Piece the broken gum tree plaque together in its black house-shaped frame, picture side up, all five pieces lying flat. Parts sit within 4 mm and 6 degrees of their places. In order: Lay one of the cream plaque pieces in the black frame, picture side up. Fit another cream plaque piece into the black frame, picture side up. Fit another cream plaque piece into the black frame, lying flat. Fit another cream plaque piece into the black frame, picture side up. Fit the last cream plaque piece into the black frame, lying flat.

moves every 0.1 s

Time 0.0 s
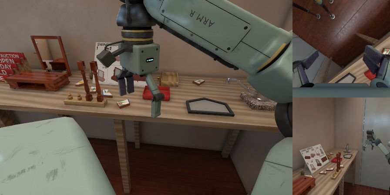C530 R496550325500600500441500581120e566532288 E554530

hold
R500498500
R500491500e500491500
R500483500e500482500
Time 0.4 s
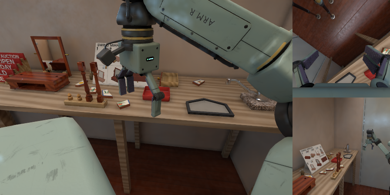C530 R496549325500600500441500581120e566533288 E554530

R500476500e500476500
R500473500e498475500
R500473500e498476500
R499477500e499478500
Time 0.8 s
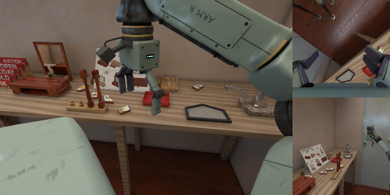C530 R496548325500600500441500581120e566532288 E554530

R500479500e500479500
R500480500e501480500
R500483500e502481500
R500490500e503486500
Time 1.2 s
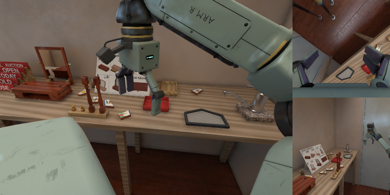C530 R496549325500600500441500581120e566533288 E554530

hold
hold
hold
hold
hold
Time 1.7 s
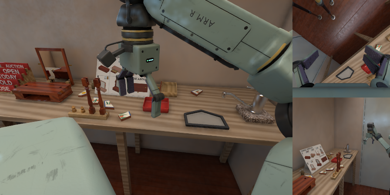C530 R496550325500600500441500581120e566532288 E554530

R507504500500504500460
R515509501500508500460
R523514501500512500460
R526516500500513500500
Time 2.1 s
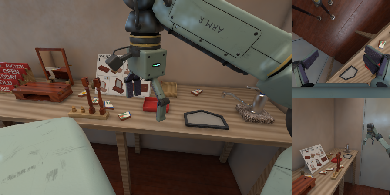C530 R501553325500600500449500586120e571534285 E554530

R524514500500512500500
R517510500500509500500
R509506500500505500460
R503502500500502500463
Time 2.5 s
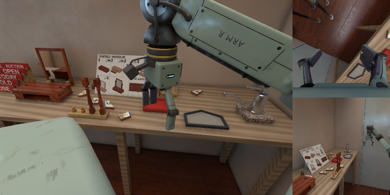C530 R509558325500600500461500592103e577536281 E554530

hold
hold
hold
hold
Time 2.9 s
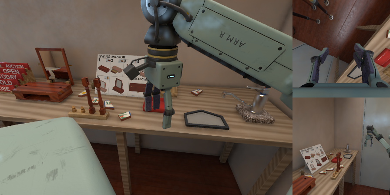C530 R509558325500600500461500592074e577536281 E554530

hold
B501500502
B505501510
B512502521
B518504532
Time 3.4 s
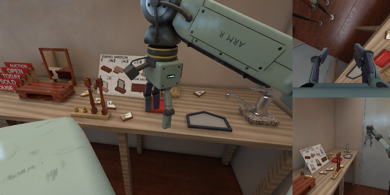C530 R509558325500600500461500592074e577536281 E554530

B524505542
B529506552
B534507560
B537508566
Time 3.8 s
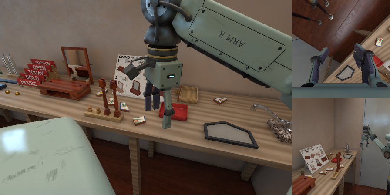C530 R509558325500600500461500592074e577536281 E554530

B541509572
B542510576
R500500500 B545511580
B544511579
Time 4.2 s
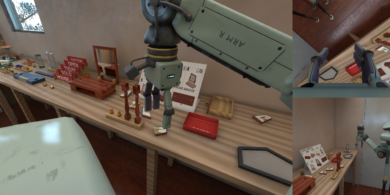C530 R509558325500600500461500592074e577536281 E554530

B544510579
B542510576
B541509573
B538509568
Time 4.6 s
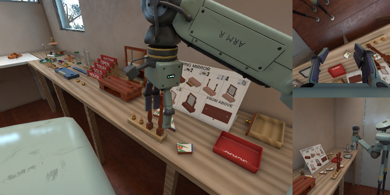C530 R509558325500600500461500592074e577536281 E554530

B533507560
B529506552
B524505543
B519504533
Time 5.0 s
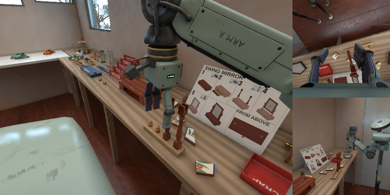C530 R509558325500600500461500592074e577536281 E554530

B513503523
B506501512
hold
hold
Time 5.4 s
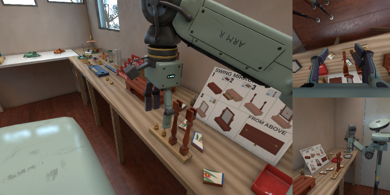C530 R509558325500600500461500592074e577536280 E554530

hold
hold
hold
hold
E496501
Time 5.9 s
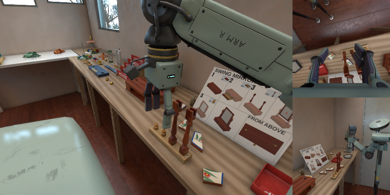C530 R509558325500600500461500592074e577536281 E554530

E478508
E448518
E413531
E383541
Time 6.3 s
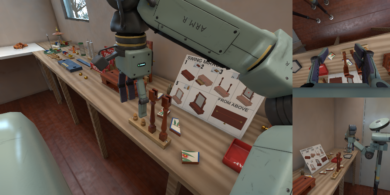C535 R487556325500600500442500581074e563535296 E541534

E365547
E361548
E373544
E400535
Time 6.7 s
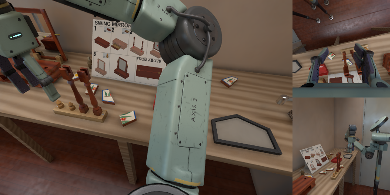C546 R437552303500600500407500537074e516530320 E509545

E437522
hold
hold
hold
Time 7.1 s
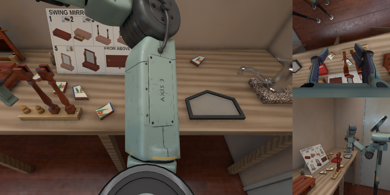C549 R426550293500600500403500522074e501529322 E500549

hold
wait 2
R508500509500503500500
R517500520500506500500
R527500531500509500500
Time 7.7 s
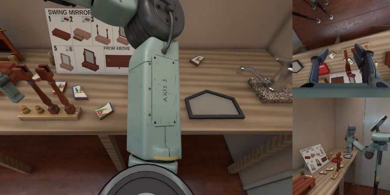C549 R429550296500600500403500526074e505530322 E500549

R532500537500511500500
R533501539500511500500e539506497
R532502537500511499500e538501492
R529506532500510499500e533503493
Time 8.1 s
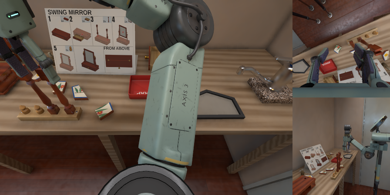C549 R442551312499600500409500541074e521533322 E500549

R525511528501509499500
R521518525501508500500
R519523522500508500500
R516529519500509500500
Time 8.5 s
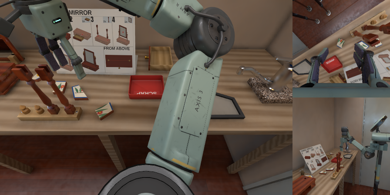C549 R451558323499600500415500552074e531539321 E500549

R514534517500510499500e523509494
R512539514500510499500e525503489
R510543512501510500500e523508492
R508547509501511500500e518516498
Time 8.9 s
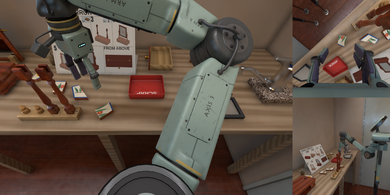C549 R456574329500600500423500564074e541542319 E500549

R506552507500512500500e516521501
R504554505500512500500e514520501
R502551503500511501500
R502541501500509501500
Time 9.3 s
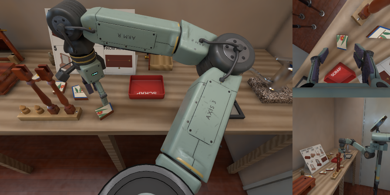C549 R458595331500600500435500576074e546550319 E500549

R501529500500507500500
R500514500
hold
R500500500
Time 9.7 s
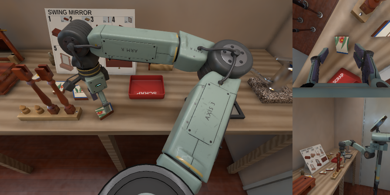C549 R458603332500600500440500580074e547553320 E500549

hold
R500501500
R500507501
R500514502
R500519503
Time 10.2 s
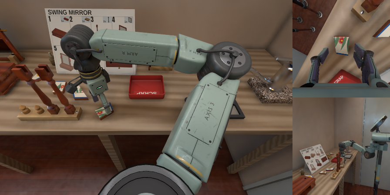C549 R458607332500600500440500580074e547555320 E500549

R500519502
R500517501
R500513500500500501460
R500509500500500501460
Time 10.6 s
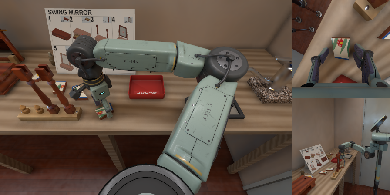C549 R458614332500600500440500580071e548558321 E500549

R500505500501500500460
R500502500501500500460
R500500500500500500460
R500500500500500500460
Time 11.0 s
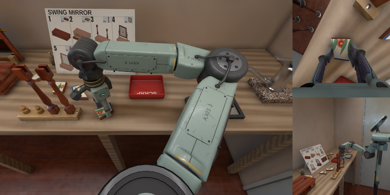C549 R458615333500600500440500580048e548559321 E500549

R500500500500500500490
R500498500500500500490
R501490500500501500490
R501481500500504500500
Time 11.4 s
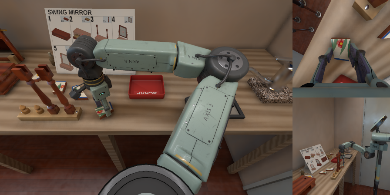C549 R459612332500600500440499580047e548558321 E500549

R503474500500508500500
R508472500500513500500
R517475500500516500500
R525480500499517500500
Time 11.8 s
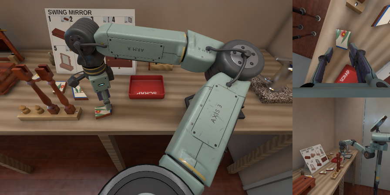C549 R463602333500600501457499590046e551552317 E500549

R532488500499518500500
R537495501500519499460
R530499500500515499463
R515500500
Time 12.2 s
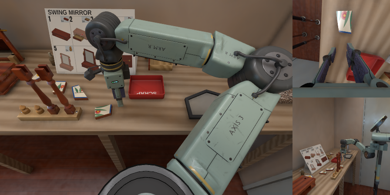C549 R476599333500600500479500598028e561550307 E500549

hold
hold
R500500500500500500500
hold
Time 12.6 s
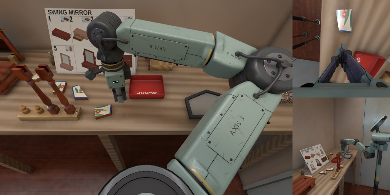C549 R476599333500600500479500598000e562550307 E500549

R498500500500500500540
R488503499500499500540
R477505498500498500540
R467507497500497500540
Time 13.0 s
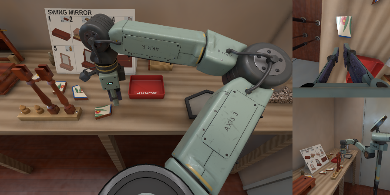C549 R470601332500600500477500597018e559550310 E500549

R462508497500497500540
R467508497500498500540
R476505498500499500540
R488502499500499501534
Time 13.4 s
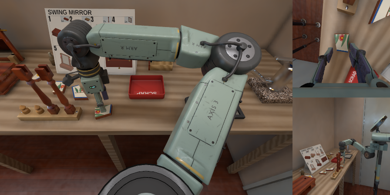C549 R458603331501600500474500597053e548548318 E500549

R496500499
R500500500
R500500500500500500500
R500502500
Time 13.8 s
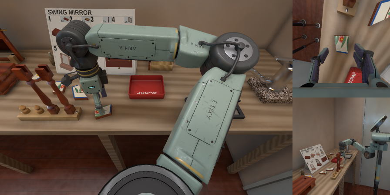C549 R457603331500600500474500597074e547548318 E500549

R500508501
R499514501
R499519501
R499520501
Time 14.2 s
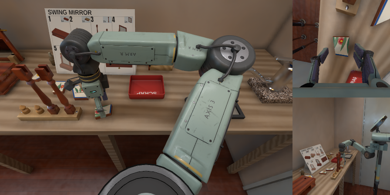C549 R457610331500600500474500597074e547550319 E500549

R500517501
R500512500500500500460
R500508500500500500460
R500504500500500500460
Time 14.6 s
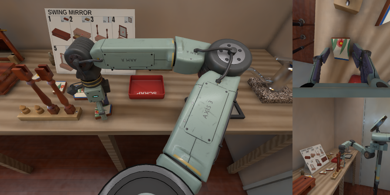C549 R457614332500600500474500597063e547553320 E500549

R500502500500500500460
R500501500500500500460
R500500500500500500460
R500500500500500500490
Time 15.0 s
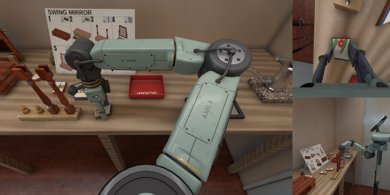C549 R457615332500600500474500597048e547553320 E500549

R500500500500500500490
R500500500500500500490
hold
hold
R500489499500502500500
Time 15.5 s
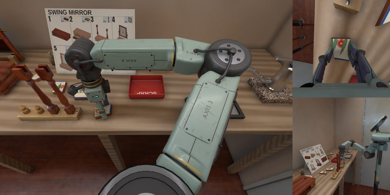C549 R457614331500600500474500597047e547553320 E500549

R501478500500504500500
R506470500501508500500
R512470500500512500500
R521475501500514500500
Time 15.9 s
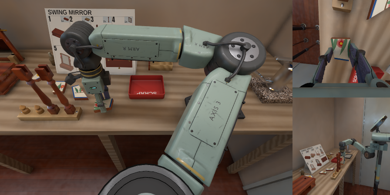C549 R460603331500600500487500599047e549548317 E500549

R528483501500514500500
R537491501500516500500
R543497501499517500500
R547500501499518500500
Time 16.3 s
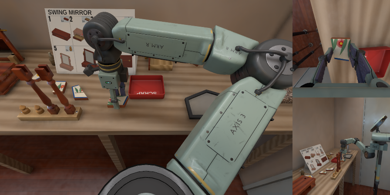C549 R477599332499600500511500599047e561546306 E500549

R548500501500519499500
R548500501500519499500
R547500501500518499500
R548500501500519500500
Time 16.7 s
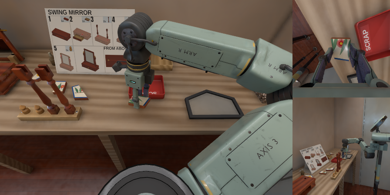C549 R497599333500600500537500593047e574548290 E500549

R547499501500518500500
R548499501500519499500
R548500501500519499500
R548500501500519500500
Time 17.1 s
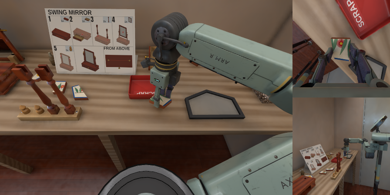C549 R517599333500600500561500579047e582550274 E500549

R548500501500518500500
R548500501499518499500
R548500501499519499500
R548500501500519499500
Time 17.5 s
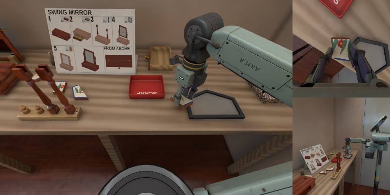C549 R537599334500600499580501560047e586551261 E500549

R547499501501519499500
R548500501500519500500
R548501501500519500500
R543505500500517499500
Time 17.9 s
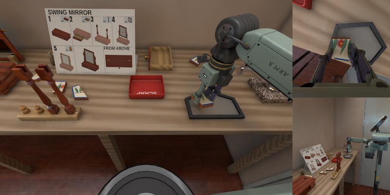C549 R556600335499600500593501536047e587552252 E500549

R537510500500516499500
R524513501500512499500
R512514501500508500500
R504510501500505499500
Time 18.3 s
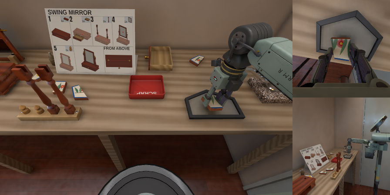C549 R565605335500600500598500521047e588554248 E500549

R502506500
hold
hold
hold
R499502501
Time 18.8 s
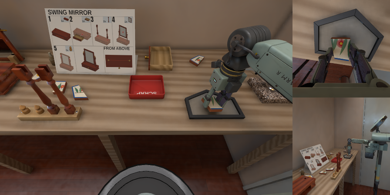C549 R566606335501600499598500520047e588555248 E500549

R499505503501501501500
R500508503
R500508501
R500508500
